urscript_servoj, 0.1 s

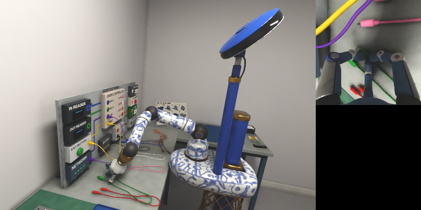R joints 3 73 69 101 73 -79 117, 538 283 5, 51 -14 -85, -82 23 -53, 11, tips 0 -18 132, 10 5 133, -10 5 133. Torso joints 572. Base. Camera 137 1055 663, 19 -95 -24, -97 -22 8
servoj([0.0543, 1.2705, 1.2011, 1.7702, 1.2794, -1.3776, 2.0429])
rq_move(236)
set_thumb([0.000, -0.018, 0.132])
set_index([0.010, 0.005, 0.133])
set_middle([-0.010, 0.005, 0.133])
set_torso([0.572])
set_base([0.000, 0.000, 0.0000])

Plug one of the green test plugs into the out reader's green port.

servoj([0.0541, 1.2720, 1.1996, 1.7680, 1.2788, -1.3764, 2.0412])
rq_move(255)
set_thumb([0.000, -0.014, 0.131])
set_index([0.005, 0.003, 0.130])
set_middle([-0.005, 0.003, 0.130])
set_base([0.000, 0.000, -0.0001])
